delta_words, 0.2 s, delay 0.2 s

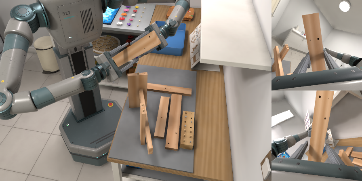R -31 661 915, 68 0 73, 52 71 -48, 78. L 0 629 902, -68 0 -73, -52 -71 48, 60. Base. Camera 1818, -1 71 71, 100 1 0

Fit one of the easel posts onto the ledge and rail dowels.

R right 0 tipaway 0 close 28 L right 0 tipaway 0 close 10 B500500500
